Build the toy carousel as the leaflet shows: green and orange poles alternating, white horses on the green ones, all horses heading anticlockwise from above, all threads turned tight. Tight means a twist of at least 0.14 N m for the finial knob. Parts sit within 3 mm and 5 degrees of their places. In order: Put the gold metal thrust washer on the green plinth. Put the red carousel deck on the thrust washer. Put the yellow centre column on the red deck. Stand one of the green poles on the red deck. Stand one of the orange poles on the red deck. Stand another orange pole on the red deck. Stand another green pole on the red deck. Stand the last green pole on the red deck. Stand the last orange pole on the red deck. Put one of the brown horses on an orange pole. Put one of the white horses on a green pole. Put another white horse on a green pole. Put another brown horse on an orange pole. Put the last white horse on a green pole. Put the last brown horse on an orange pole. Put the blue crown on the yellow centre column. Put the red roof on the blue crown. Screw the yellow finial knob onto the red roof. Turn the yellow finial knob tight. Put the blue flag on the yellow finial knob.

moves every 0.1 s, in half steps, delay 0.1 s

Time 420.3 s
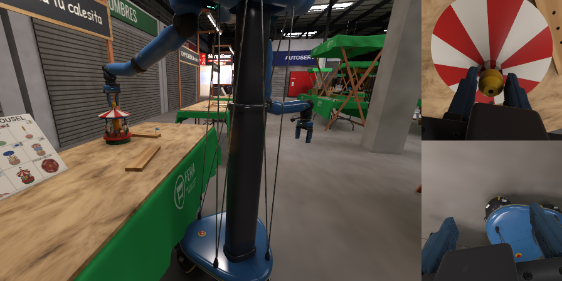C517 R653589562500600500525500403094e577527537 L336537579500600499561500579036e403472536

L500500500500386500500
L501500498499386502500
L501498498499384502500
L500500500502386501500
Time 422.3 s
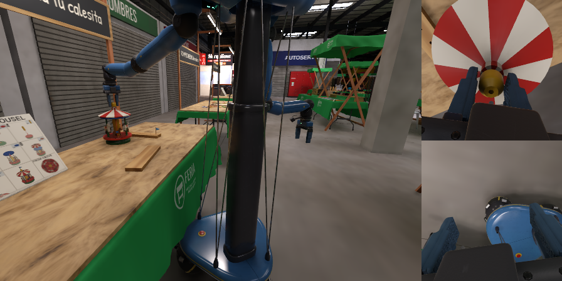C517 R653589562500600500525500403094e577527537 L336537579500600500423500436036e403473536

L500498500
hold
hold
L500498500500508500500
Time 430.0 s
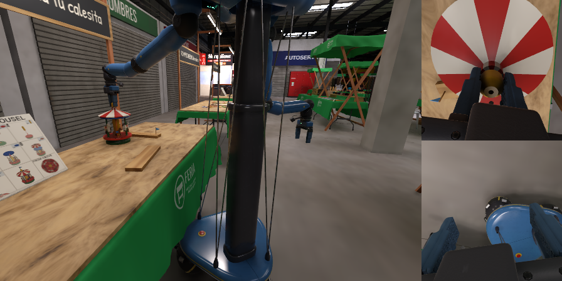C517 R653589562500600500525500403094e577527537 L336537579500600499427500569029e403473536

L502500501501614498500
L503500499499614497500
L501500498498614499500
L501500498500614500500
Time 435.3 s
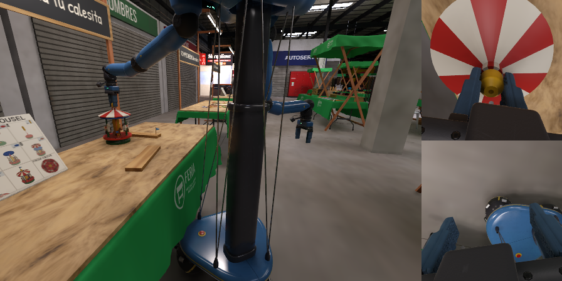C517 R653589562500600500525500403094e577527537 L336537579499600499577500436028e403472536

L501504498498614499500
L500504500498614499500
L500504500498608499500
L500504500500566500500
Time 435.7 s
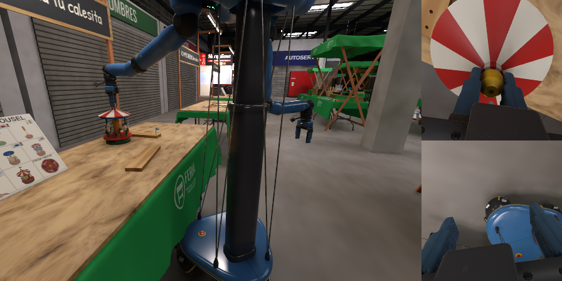C517 R653589562500600500525500403094e577527537 L336537579500600499491499400030e403472536

L500504500500524500500
hold
hold
L500500500500500500500
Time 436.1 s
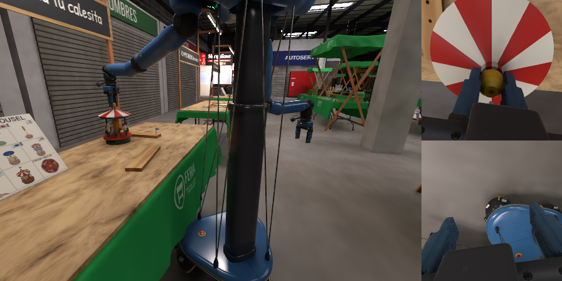C517 R653589562500600500525500403094e577527537 L336537579500600500472499404029e403472536

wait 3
L500500500500500500510
L500500500500500500507
hold
hold
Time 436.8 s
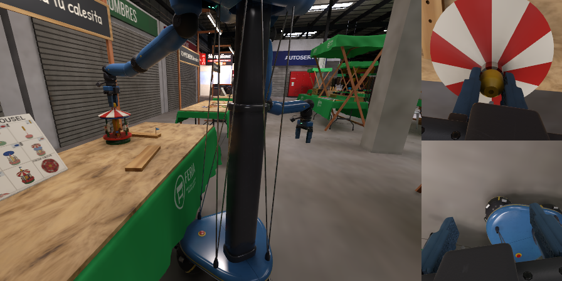C517 R653589562500600500525500403094e577527537 L336537579500600500472499404029e403473536

hold
hold
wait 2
L501486498500500500526
L501474498
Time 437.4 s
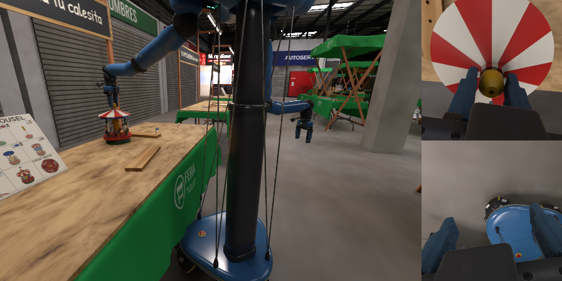C517 R653589562500600500525500403094e577527537 L336537579500600500472499404036e403473536

L503472499500498500500
L509476501500494500500
L516478505499484502500
L524478507499472502500
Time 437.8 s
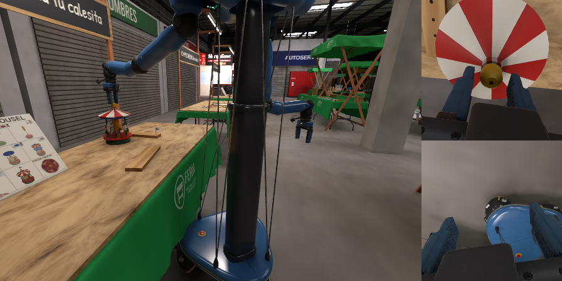C517 R653589562500600500525500403094e577527537 L337532579499600500475499403058e405476535

L545482515500454504500
L566490521500438507466
L578500526502426508500
L580508527502420508500
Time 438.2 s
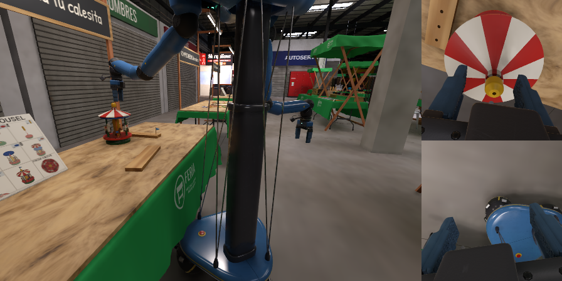C517 R653589562500600500525500403094e577527537 L348528583495600499514500401062e415489536

L573512526504418509500
L566512526506418509500
L560512524508418510500
L556514524510418511500
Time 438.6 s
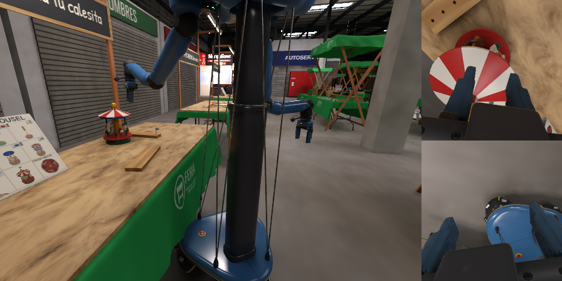C517 R653589562500600500525500403094e577527537 L364531589488599498570507428028e426498537

L553520525513416510500
L550524525515418509500
L548530524517420510500
L547538526518418509500
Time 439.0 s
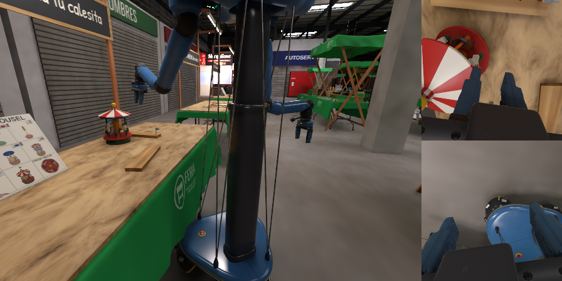C517 R653589562500600500525500403094e577527537 L374534594482598498596517477028e433503537

L547546526521418508500
L547552526523420509500
L546560528524422507500
L548566529526422507500
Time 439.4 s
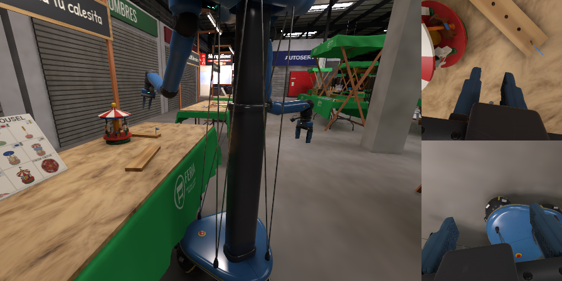C517 R653589562500600500525500403094e577527537 L386546601475597500586522546028e444509536

L548574529529422506500
L544580529530422504500
L533586527528430503500
L521584524526442504500
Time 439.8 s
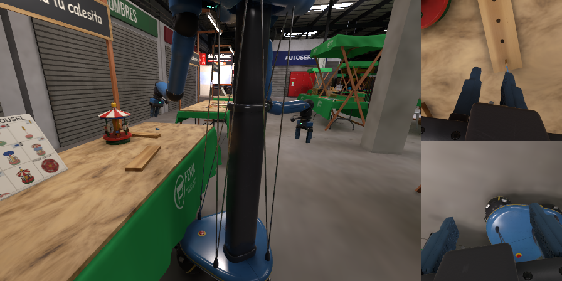C517 R653589562500600500525500403094e577527537 L396563608469595504543510589028e450512534

L508566514518462501500
L499544506510480499500
L496522502504492500500
L497506501
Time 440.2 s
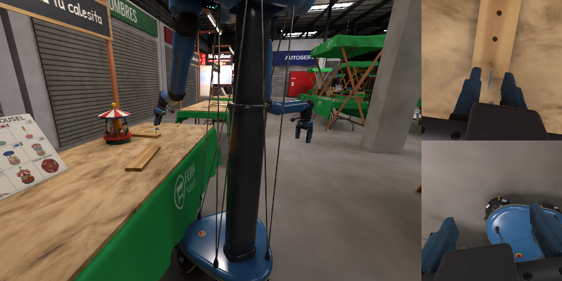C517 R653589562500600500525500403094e577527537 L397576611467594506519500598028e451512535

hold
hold
L495512501
L487524502
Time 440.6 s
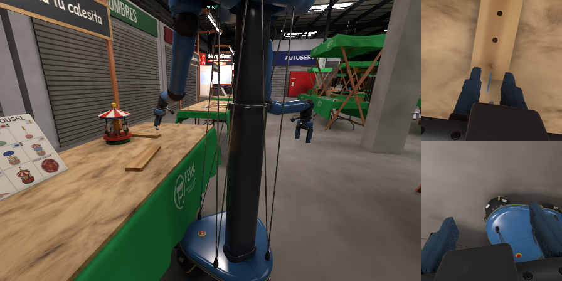C517 R653589562500600500525500403094e577527537 L397577611466594507519500598028e450511536

L486528503
L487526502
L490522501
L495516501
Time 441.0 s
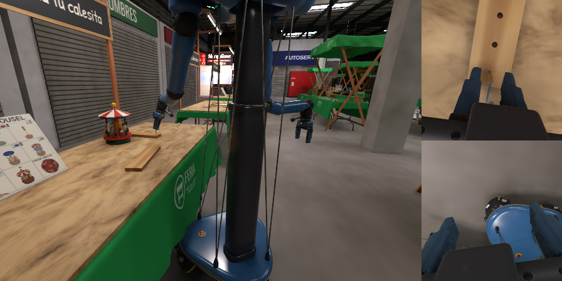C517 R653589562500600500525500403094e577527537 L394583611466594506519500598028e448509538

L497510501
hold
hold
L501500498501502498472
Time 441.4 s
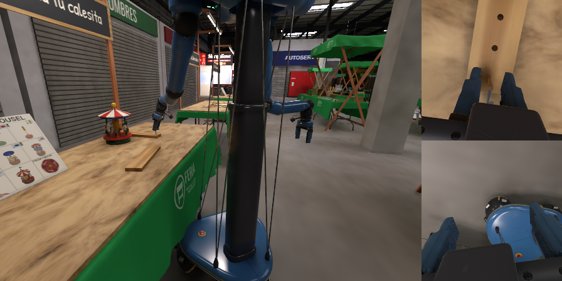C517 R653589562500600500525500403094e577527537 L393585612466594506519500598028e448509539

hold
L500500500500500500500
hold
hold
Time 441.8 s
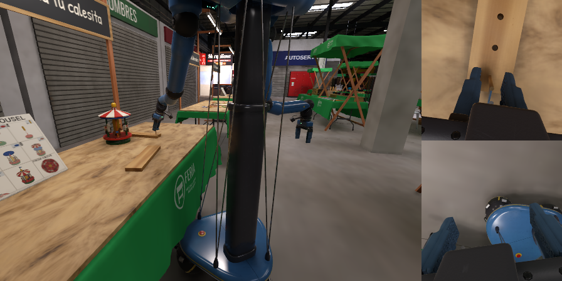C517 R653589562500600500525500403094e577527537 L393585612467594507520500598016e448509539

hold
hold
hold
L500496500
L500482500
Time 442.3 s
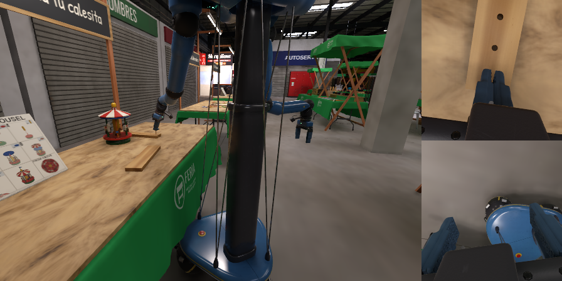C517 R653589562500600500525500403094e577527537 L393585612467594507520500598004e448509539

L500468500
L495458497
L485448491500498500500
L468436483
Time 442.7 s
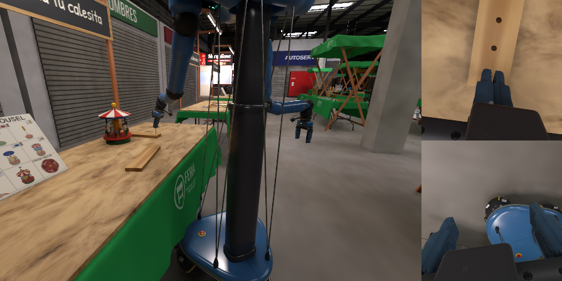C517 R653589562500600500525500403094e577527537 L392577611467594507520500598004e448510536

L452426476498498499500
L440422471498496499500
L435422468500494500500
L435422468
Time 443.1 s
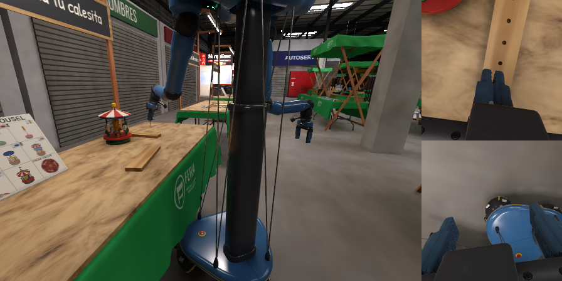C517 R653589562500600500525500403094e577527537 L381561605467594506518500598004e443510534

L435422468498496499500
L435424468498494499500
L434424470
L434424470500496500500
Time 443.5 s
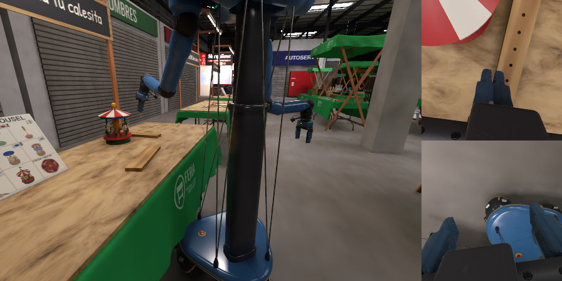C517 R653589562500600500525500403094e577527537 L367544598467594505514500599004e434505535

L432422469500494500500
L432424466
L433428464498496499500
L432434461
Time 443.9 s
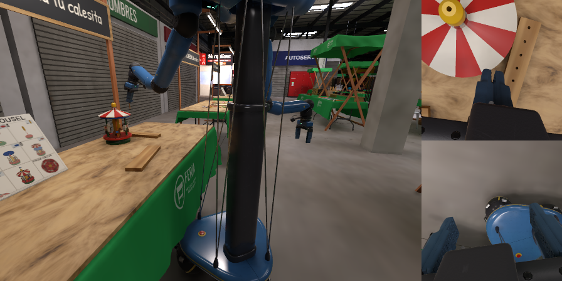C517 R653589562500600500525500403094e577527537 L352527591467594504511500599004e424498536

L430440460500498500500
L438458463
L450476467
L468498476
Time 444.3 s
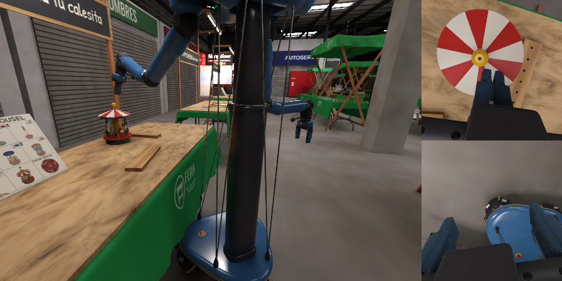C517 R653589562500600500525500403094e577527537 L338516582468595503510500600004e415491534

L484514488
L493512496
hold
hold
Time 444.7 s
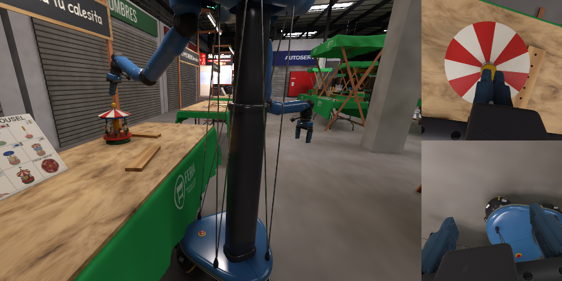C517 R653589562500600500525500403094e577527537 L335518580468595503510500600004e414491533

L501506498
L501510498
L498512499
L500512500
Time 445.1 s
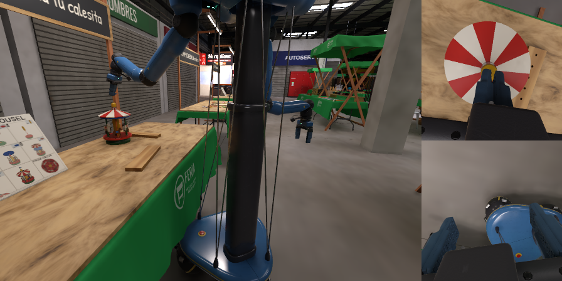C517 R653589562500600500525500403094e577527537 L335519580468595503510500600004e414491533

L503510499
L503508499499500502500
L503506499
L503506499
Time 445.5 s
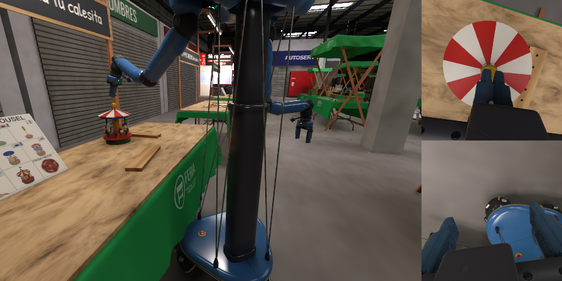C517 R653589562500600500525500403094e577527537 L335521579467594503510500600004e415492533

L503506499500500500500
L503506499
hold
hold
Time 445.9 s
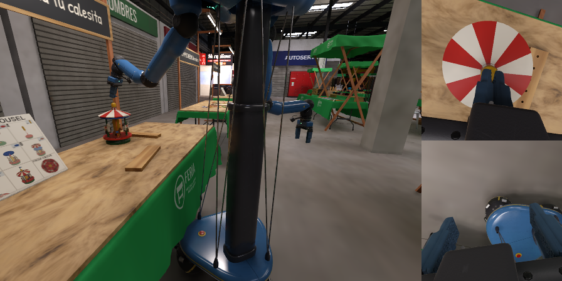C517 R653589562500600500525500403094e577527537 L335522579466594503510500600004e416493532

L500504500501500498516
hold
hold
hold
L500498500
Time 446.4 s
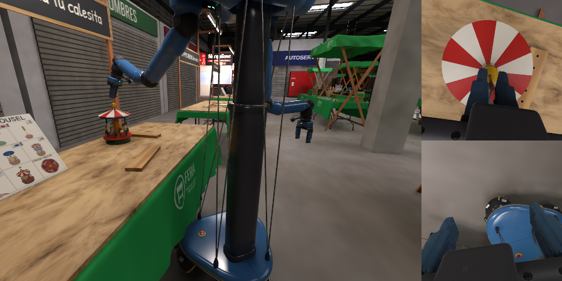C517 R653589562500600500525500403094e577527537 L335523579466594504510500599019e416493532

hold
L505488499
L511470497
L515460498500500500510
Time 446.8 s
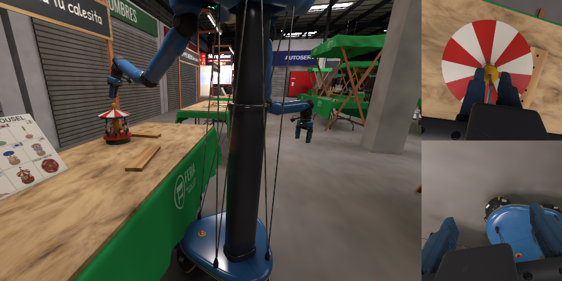C517 R653589562500600500525500403094e577527537 L336521579467594504510500600020e416493532

L516462496
L526466488
L542470474
L547476468
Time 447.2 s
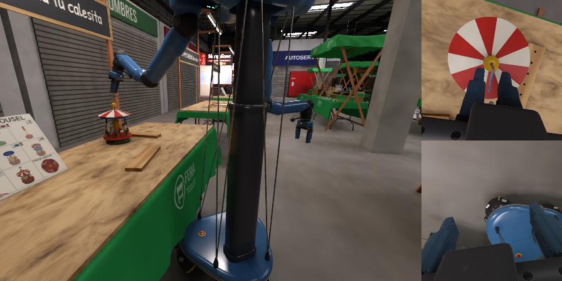C517 R653589562500600500525500403094e577527537 L341513577466594504510500600030e418496532

L541480471
L526488481
L510496492
hold
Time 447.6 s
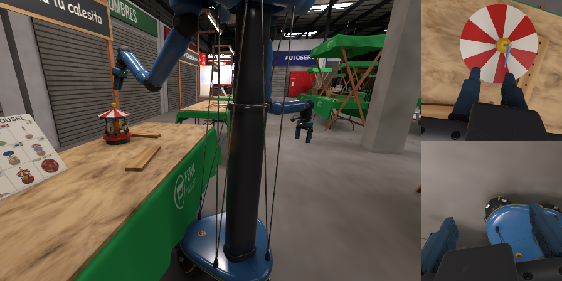C517 R653589562500600500525500403094e577527537 L348509572466594504510500600030e420499530

hold
L500500500
hold
hold
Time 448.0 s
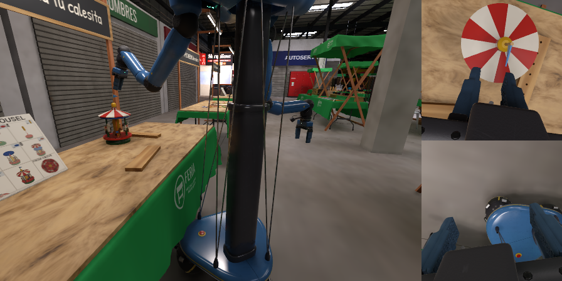C517 R653589562500600500525500403094e577527537 L348509572467594503510500600030e420499530

hold
hold
hold
hold
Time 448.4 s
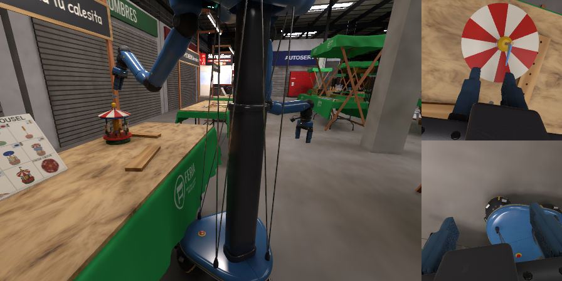C517 R653589562500600500525500403094e577527537 L349509572467594503510500600030e420499530

hold
hold
hold
hold
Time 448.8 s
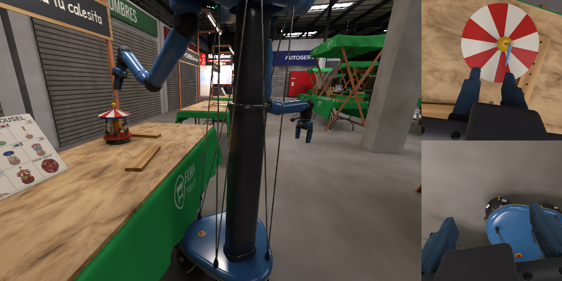C517 R653589562500600500525500403094e577527537 L349509572467594503510500600030e420499530

hold
hold
hold
hold
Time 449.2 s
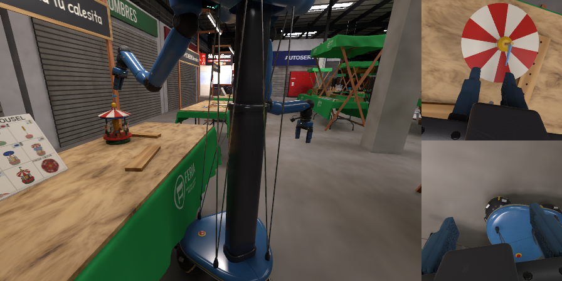C517 R653589562500600500525500403094e577527537 L349509572467594503510500600030e420499530

done
